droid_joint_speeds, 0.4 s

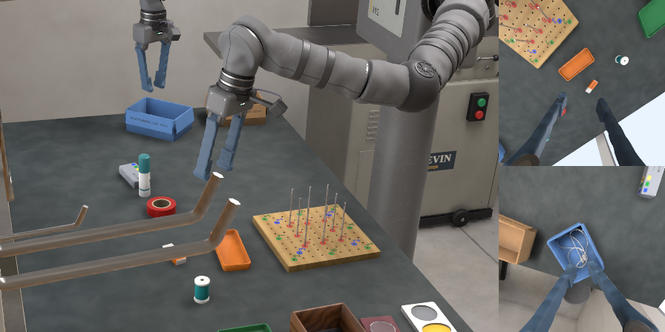R joints 79 25 -76 69 116 -116 142, 648 -168 128, 0 0 -100, 88 48 0, 24. L joints 71 46 -52 70 106 -118 3, 669 419 186, 20 -3 -98, 78 61 14, 62. Camera 1106 1764 899, -32 -84 -45, -94 33 5

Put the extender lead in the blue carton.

[-0.04, -0.03, 0.11, 0.04, 0.01, -0.14, -0.47, 0.81, 0.00, 0.00, 0.00, 0.00, 0.00, 0.00, 0.00, 0.50]
